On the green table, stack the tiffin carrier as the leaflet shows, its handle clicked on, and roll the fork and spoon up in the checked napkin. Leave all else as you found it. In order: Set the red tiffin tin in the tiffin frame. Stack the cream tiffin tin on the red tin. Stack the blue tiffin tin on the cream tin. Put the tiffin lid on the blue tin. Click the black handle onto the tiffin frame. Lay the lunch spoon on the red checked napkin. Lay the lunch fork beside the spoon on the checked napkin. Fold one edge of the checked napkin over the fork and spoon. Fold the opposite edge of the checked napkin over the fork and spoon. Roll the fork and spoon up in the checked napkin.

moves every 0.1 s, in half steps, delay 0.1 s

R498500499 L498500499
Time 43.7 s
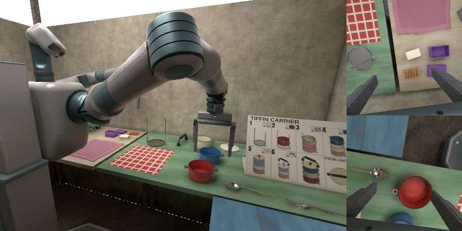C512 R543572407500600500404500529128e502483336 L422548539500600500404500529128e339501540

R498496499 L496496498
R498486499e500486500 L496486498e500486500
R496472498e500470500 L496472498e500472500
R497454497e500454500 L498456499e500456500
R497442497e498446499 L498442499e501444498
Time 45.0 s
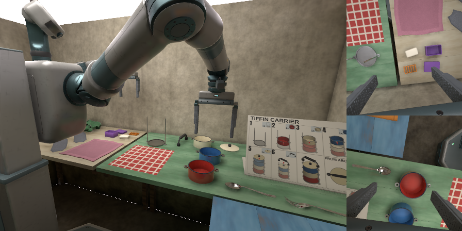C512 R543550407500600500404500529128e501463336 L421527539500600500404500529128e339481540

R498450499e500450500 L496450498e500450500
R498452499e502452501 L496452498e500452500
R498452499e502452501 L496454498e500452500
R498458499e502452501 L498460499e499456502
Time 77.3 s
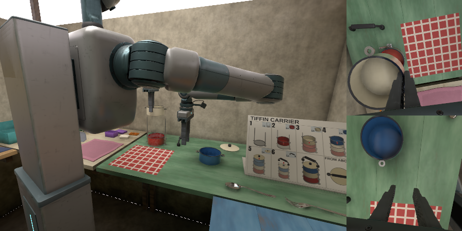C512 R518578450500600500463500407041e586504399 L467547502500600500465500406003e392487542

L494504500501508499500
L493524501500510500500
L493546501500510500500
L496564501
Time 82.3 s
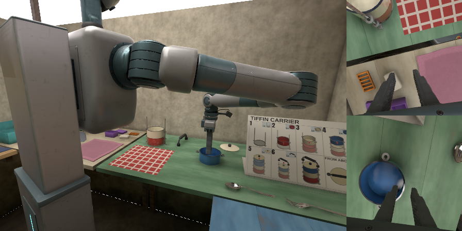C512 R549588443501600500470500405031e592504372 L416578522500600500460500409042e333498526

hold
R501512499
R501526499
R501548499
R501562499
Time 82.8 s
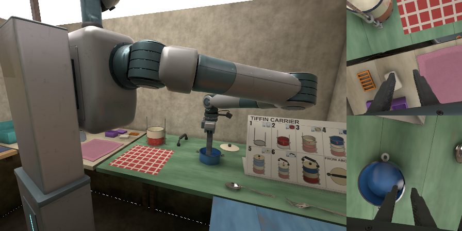C512 R549590443500600500470500405031e591504373 L416578523500600500460500409042e333498526

R500558500
R499546499
R499526499
hold
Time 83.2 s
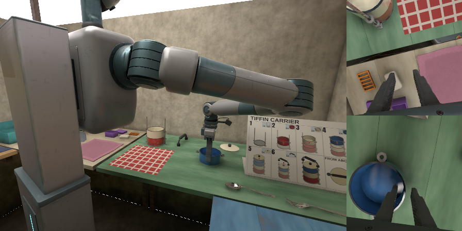C512 R549598444500600500470500405031e591509373 L417578523500600500460500409042e333498526

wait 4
R501500499
hold
hold
hold
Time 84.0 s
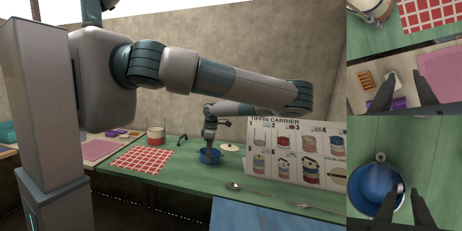C512 R549600443501600500470500405031e590510373 L416578523500600500460500409042e333498526

R499500499500500500468
hold
hold
hold
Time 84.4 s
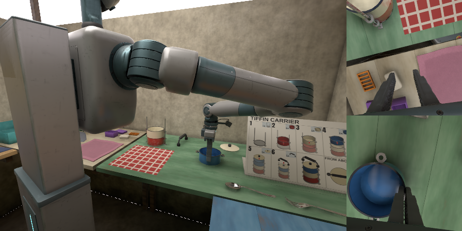C512 R549599443500600500470500405003e590510373 L417578523500600500460500409042e333498526

R499498499
R499484499
R499464499e504478499
R491432506e507462504
R477406514e507452518
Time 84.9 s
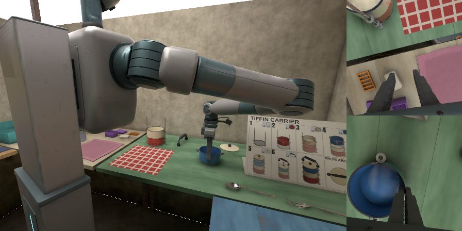C512 R549596443501600500470500405003e591509373 L417578523500600500460500409042e333498526

R456392529e504452544
R436394543500502500500e498454572
R422402555 L499502499
R413408560
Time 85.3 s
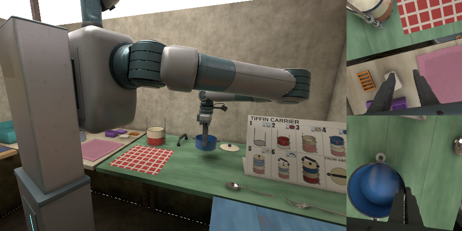C512 R542579449501600500469500405003e591501379 L417578522500600500460500409042e333498526

R409412562500502500500
R406416562
R403420565
R401426567501502501500
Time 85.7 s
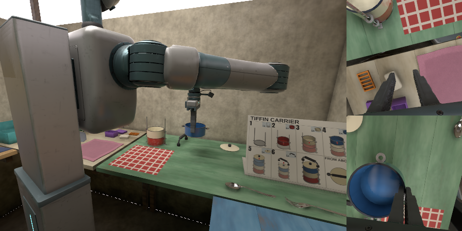C512 R527564459501600500468500405003e588495398 L416578522500600500460500409042e333498526

R398432570e444458623
R395440573e436458620 Le500500500
R394450574e429464618
R389458576e419468617
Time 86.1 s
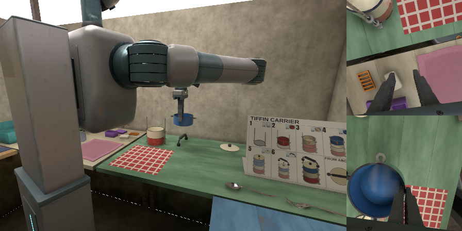C512 R510553471500600500467500406003e579488418 L416578522500600500460500409042e333498526

R388470577500502500500
R386478579
R385486577501502501500
R384492579
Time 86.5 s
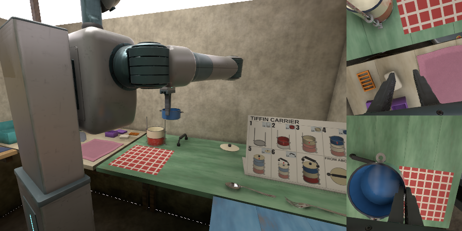C512 R491548485501600499466499406003e565483438 L416578523500600500460500409042e333499526

R386496579503502500500
R392500573503502500500
R412500559
R438500542
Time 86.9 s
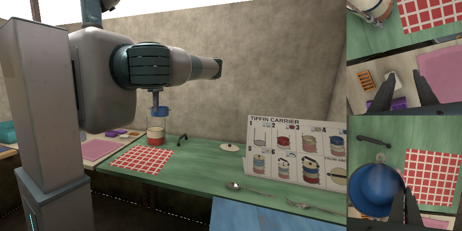C512 R473547498501600499466499406003e547483454 L416578523500600500460500409042e333499526

R466500522
hold
hold
hold
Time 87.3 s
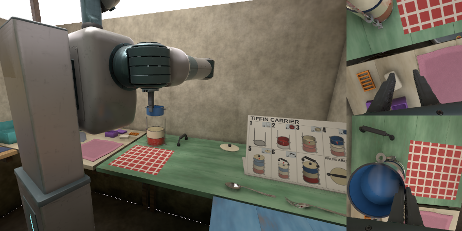C512 R466547502500600500465500406003e539483459 L416578523500600500460500409042e333499526

hold
hold
hold
R503500497
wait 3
R501514496500502500500
R503528497
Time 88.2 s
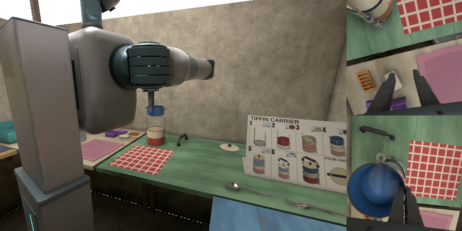C512 R467547502500600500465500406003e539483459 L416578523500600500460500409042e333499526

R503550497e503524500
R501564499501502499500
R500568497
R500564497
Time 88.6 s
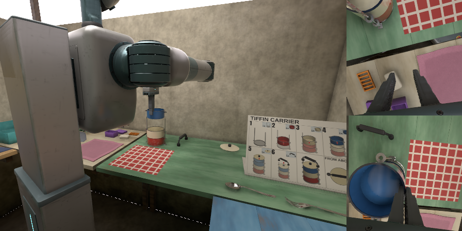C512 R467553502500600499464499407003e539486459 L416578523500600500460500409042e333498526

R500554497
R500550497
R500556497
R499560499
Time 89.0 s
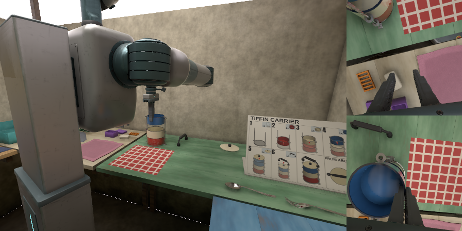C512 R467562502501600499464500407003e539492459 L416578523500600500460500409042e333497526

R499554499
R500540497
R499522496
hold
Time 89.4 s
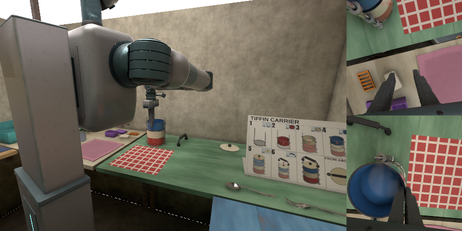C512 R467573502501600499464500407003e538498459 L416578523500600500460500409042e333497526

R500502497
hold
hold
R501502499500500500538
hold
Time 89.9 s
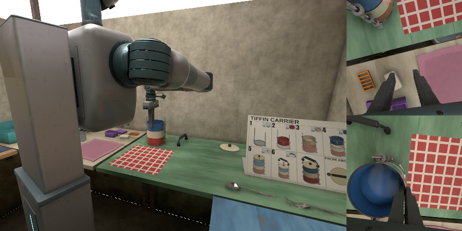C512 R466573502501600500464500407003e538499458 L416578523500600500460500409042e333497526

hold
hold
R500492497
R500478497
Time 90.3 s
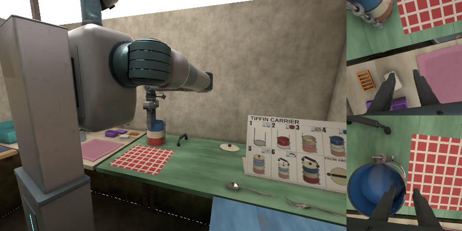C512 R467574502500600500464500407041e538499458 L416578523500600500460500409042e333497526

R500448497
R500414497500502500500
R517400492500504500500
R548406483500508500500
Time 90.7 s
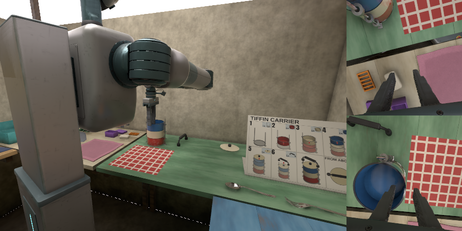C512 R466569502501600500464500407041e539495459 L416578523500600500460500409042e333497526

R584438474500510500500
R610474467500512500500
R623508462500512500500e597500427
R629526460500512500500
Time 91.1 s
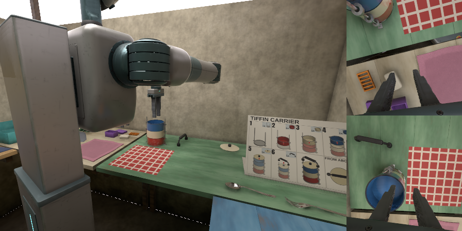C512 R477554499501600500459500409041e548488453 L416578523500600500460500409042e333497526

R629536460500512500500
R630540461500512500500
R630544464499512499500
R630544470499512499500
